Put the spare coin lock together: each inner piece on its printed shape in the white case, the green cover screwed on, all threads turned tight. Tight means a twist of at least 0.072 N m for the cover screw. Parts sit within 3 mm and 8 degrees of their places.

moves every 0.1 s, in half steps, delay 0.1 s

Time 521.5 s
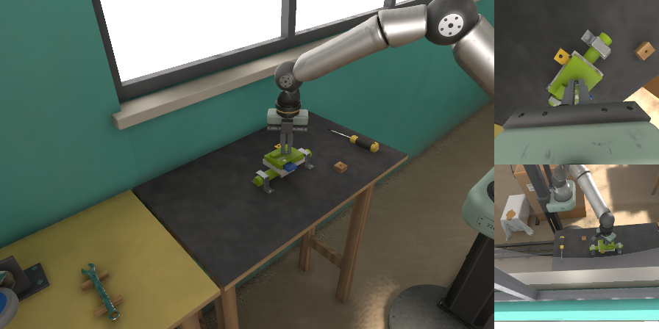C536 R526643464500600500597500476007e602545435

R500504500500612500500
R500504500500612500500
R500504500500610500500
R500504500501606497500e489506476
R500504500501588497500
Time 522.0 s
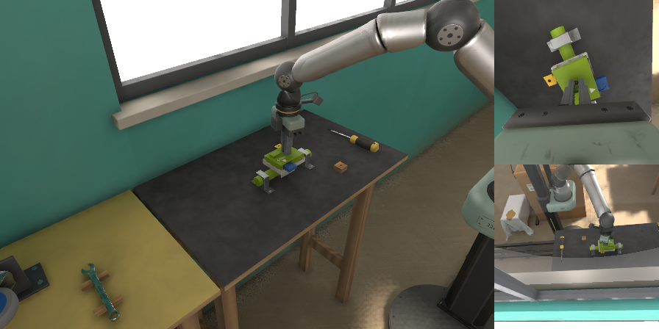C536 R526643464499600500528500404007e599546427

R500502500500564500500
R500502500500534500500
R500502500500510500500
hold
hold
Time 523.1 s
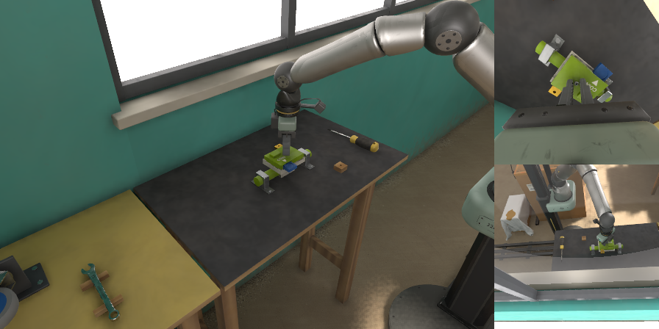C536 R526643464500600500488500401013e598547424

R502488503500438500500
R501490502500410500500
R500494500500394500500
R500496500500390500500
R500498500500390500500e514496534
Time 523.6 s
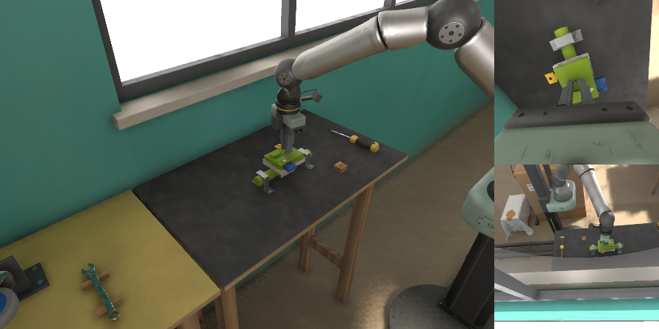C536 R526641464500600500552500415013e600545428

R500500500500388500500
R501500502499390498500
R502500499499390498500
R500500500500390500500
R500500500498390501500
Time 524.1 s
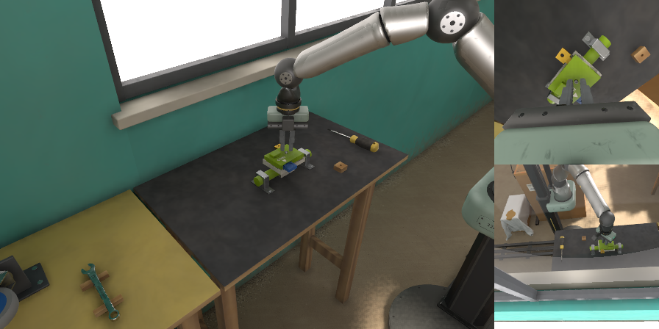C536 R526641464500600500600500502013e603544436

R500500500500388500500
R500502500500388500500e511506534
R500500500500390500500
R499500503500390500500
R499500498500390500500
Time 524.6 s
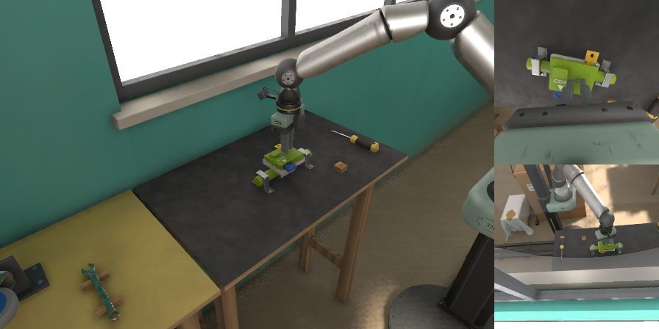C536 R526641464500600500548500588013e606545444

R499500498500390500500
R501500502500388500500e509510535
R501500502500390500500
R500500500500390500500
R499500498500388500500
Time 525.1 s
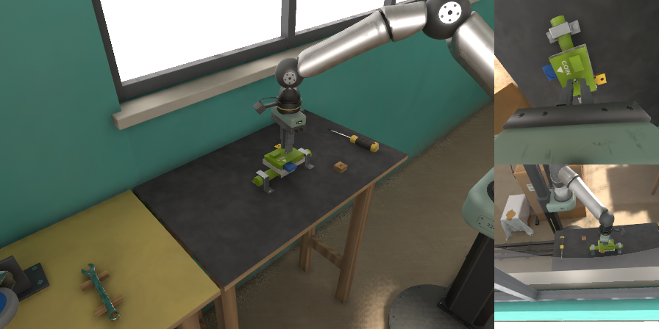C536 R526641464500600500447500585013e609547452

R500500500500390500500
R501500502500390500500e508516533
R500500500500390500500
R500502500500390500500
R499504498500402500500
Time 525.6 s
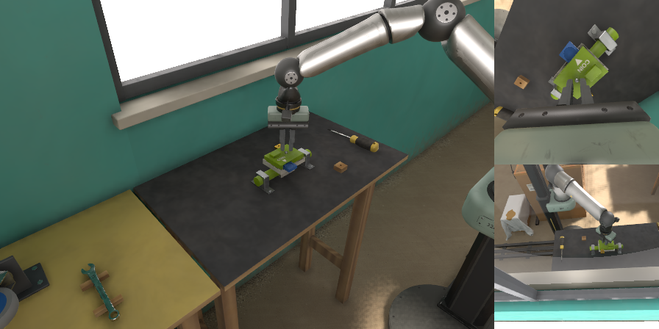C536 R526641464500600500400500497013e611551460

R499510498500424500500
R498512501500452500500
R499512498500480500500
R499506498500494500487
hold
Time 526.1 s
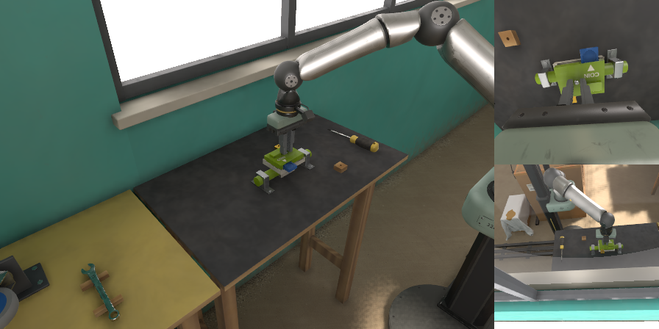C536 R526643464500600500419500441013e611555464

hold
hold
R499500498500514500500e501502502
R499500498500536500500
R499500498500564500500
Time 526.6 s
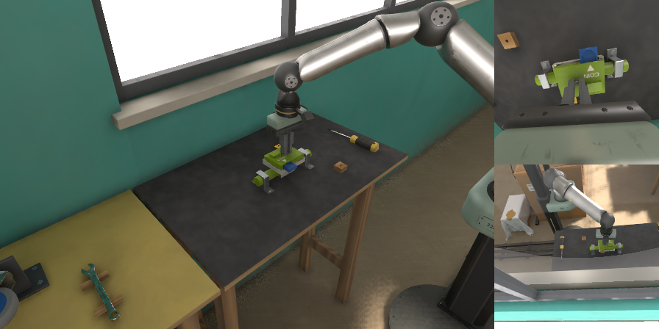C536 R526643464500600500415500447008e611555464

R499500498500590500500
R499500498500606500500
R499500498500610500500
R499500498500612500500e495486475
R499500498500612500500
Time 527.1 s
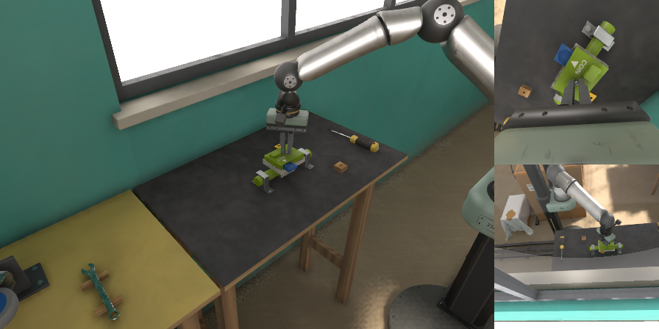C536 R526643464500600500406500533008e609551458

R499500498500612500500
R499500498500612500500
R499500498500610500500
R499500498500612500500e492492474
R497500499500612500500
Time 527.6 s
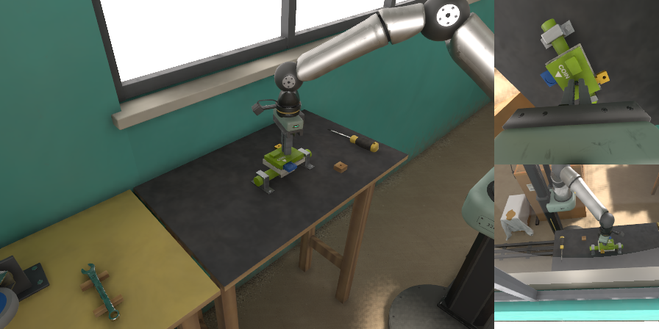C536 R526643464500600500482500598008e607548450

R497500499500612500500
R497500499500610500500
R497500499500610500500
R497502499502612499500e491496472
R498502501502612499500
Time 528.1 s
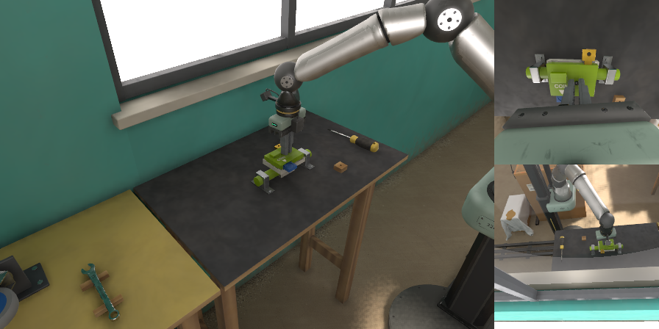C536 R526643464500600500577500564008e604546442

R498502501501610502500
R500502500501612502500
R500502500500612500500
R500502500500612500500
R500502500502610499500e490504475
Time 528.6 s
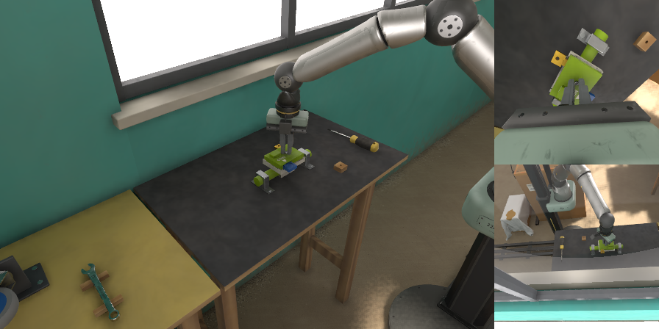C536 R526643464500600500594500465008e602545434

R500502500502610499500
R500502500500612500500
R500502500500612500500
R500502500500598500500
R500502500500576500500
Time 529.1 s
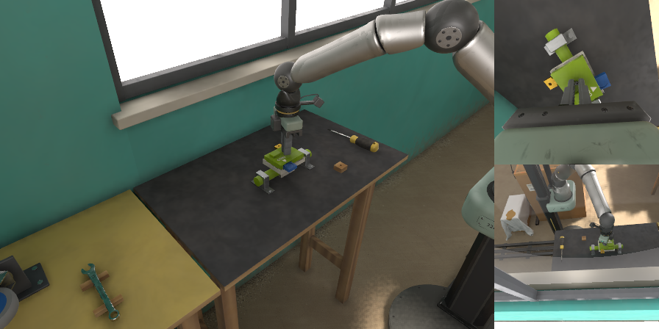C536 R525643464500600500516500401008e599547426

R500502500500548500500
R500500500500520500500
hold
hold
R500500500500500500510
R500500500500500500505
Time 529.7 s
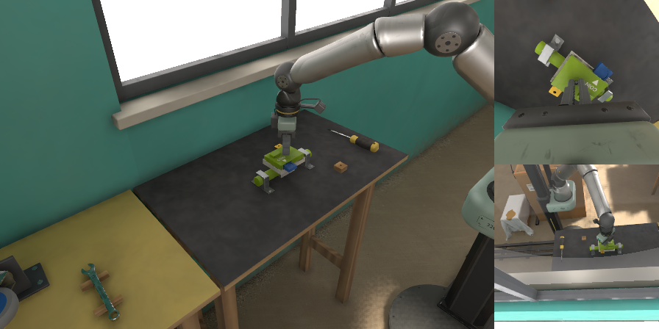C536 R525643464500600500487500401008e597547423

R502502499
hold
R500496500500488500500
R501490502500464500500
R502488503500436500500
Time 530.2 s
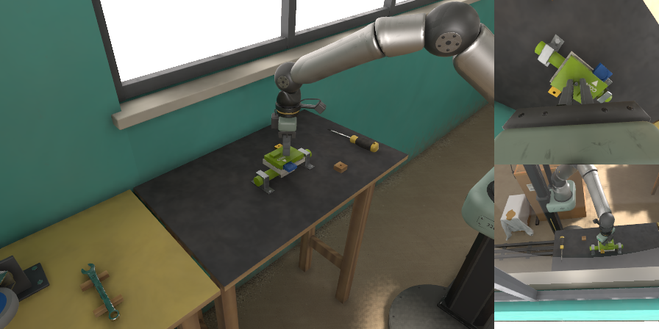C536 R526643464500600500490500400013e598547423

R501490502500410500500e515490529
R500492500500396500500e515492533
R500496500500392500500e513494530
R500498500500390500500
R498500501500388500500
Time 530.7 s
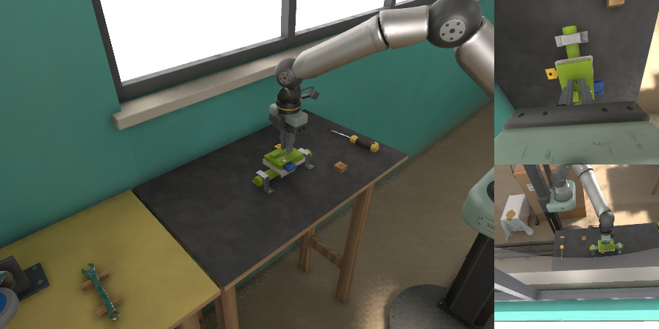C536 R526641464500600500567500426013e601545430

R500500500500388500500
R500500500500390500500
R500500500500390500500
R500500500499390498500e511502534
R502502499499390498500
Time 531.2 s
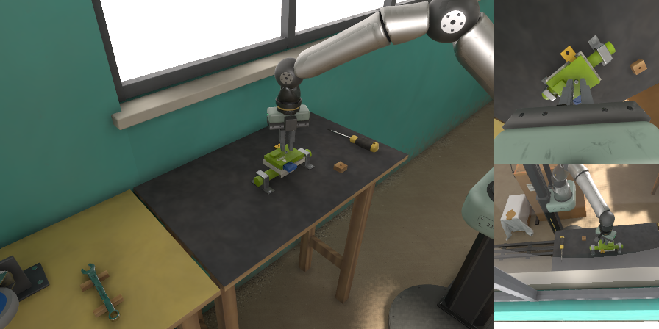C536 R526641464500600501598500521013e604544437

R501502502500390500500
R500500500500390500500
R500498500500388500500
R500500500498390501500
R500500500500390500500e511510534
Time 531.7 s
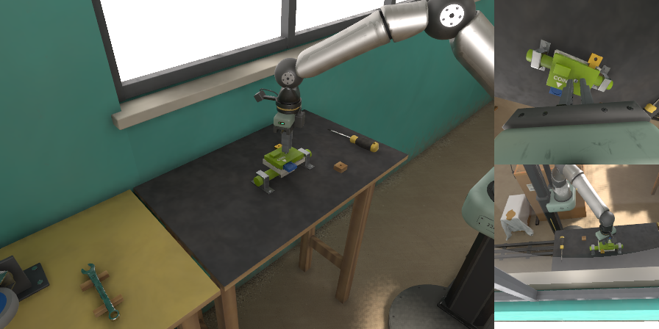C536 R526641464500600500530500595013e606545445

R500500500500390500500
R500500500500388500500
R500500500500390500500
R500500500500390500500
R500500500500390500500e507516534
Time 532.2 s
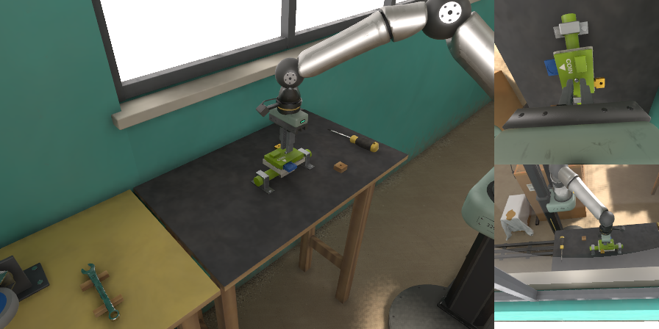C536 R526641464500600500432500574013e609548453

R500500500500390500500
R498500501500390500500
R500502500500390500500
R500504500500402500500
R499510498500424500500
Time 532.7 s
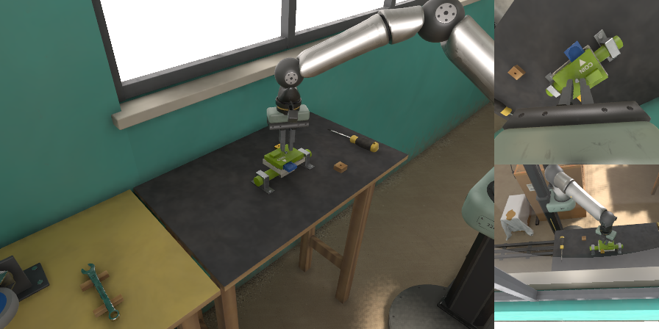C536 R526641464500600500402500478013e611552461

R498514497500452500500
R499512498500480500500
R499506498500496500487
hold
hold
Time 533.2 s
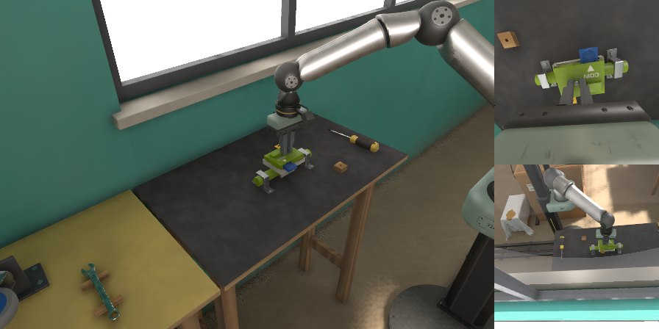C536 R526643464500600500418500442008e611554464

hold
R499502498500512500500
R499502498500536500500e498498497
R499502498500564500500
R499502498500590500500
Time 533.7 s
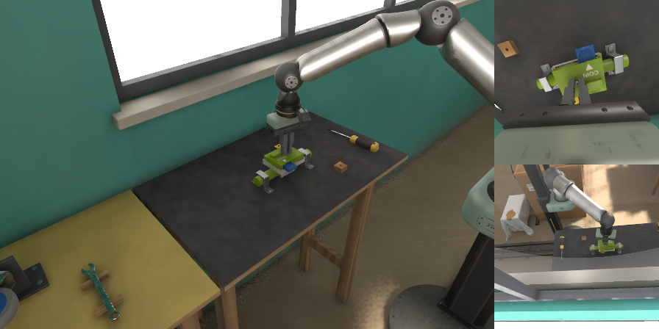C536 R526643464500600500409500458007e611554463

R499502498500606500500
R499502498500612500500
R499502498500612500500e492488474
R499502498500612500500
R499502498500612500500
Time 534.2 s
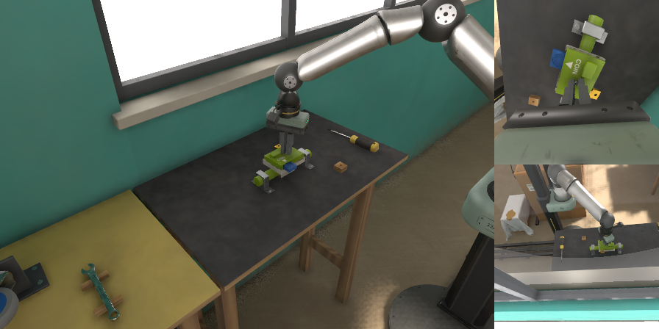C536 R526643464500600500416500554007e609550456

R499502498500610500500
R499502498500610500500
R499502498500612500500
R499502498500612500500e493494476
R499502498500610500500
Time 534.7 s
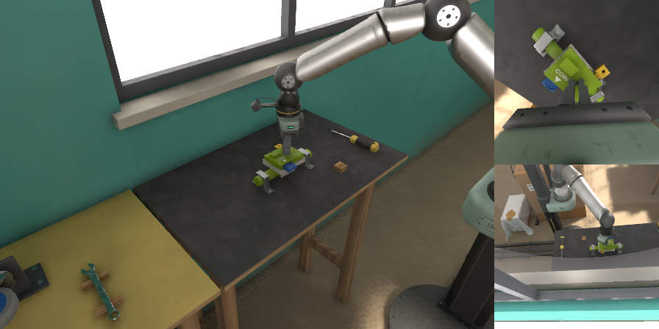C536 R526643464500600500506500600007e606547447

R499502498500610500500
R499502498500610500500
R499502498500612500500
R499502498500612500500
R499502498500610500500e490498475
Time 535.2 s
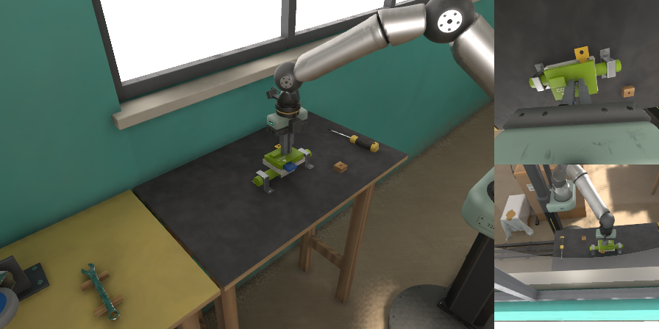C536 R526643464500600500590500544007e604546440

R499502498500610500500
R499502498500612500500
R499502498502612499500
R499502498502610499500
R499502498500610500500e490504475
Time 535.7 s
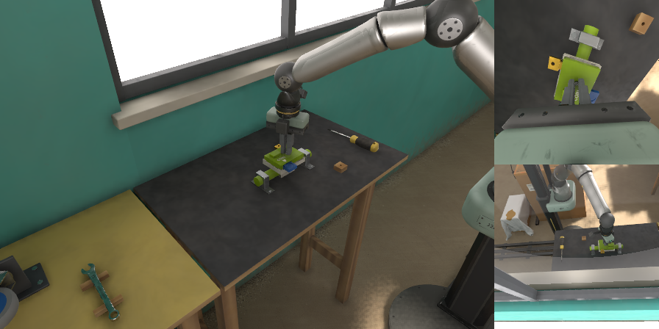C536 R526643464500600500583500444007e601546432

R500502500500612500500
R500502500500612500500
R500502500500598500500
R500502500500576500500
R500502500500548500500
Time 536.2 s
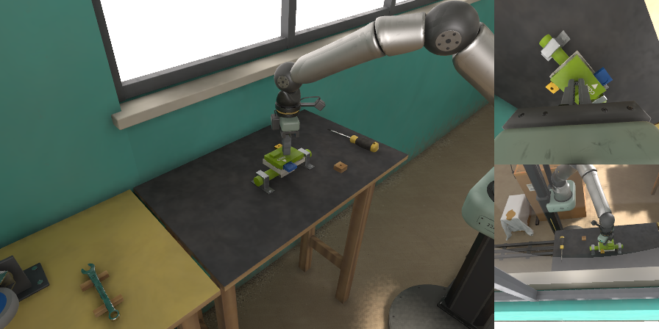C536 R526643464500600500500500400007e598547424

R500502500500520500500
hold
hold
R500502500500500500510
R500502500500500500506
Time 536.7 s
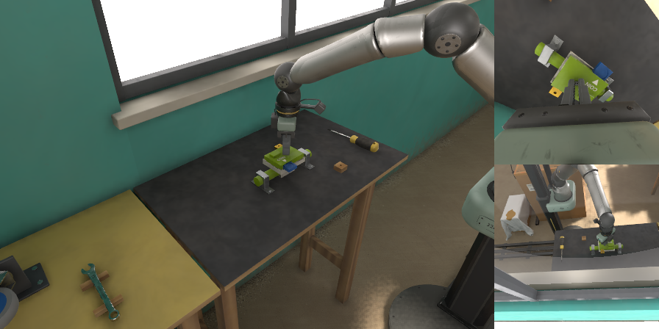C536 R526643464500600500484500401012e597547422

R500500500500494500500
R501494502500476500500
R501488502500452500500
R501486502500422500500e515488526
R501488502500400500500
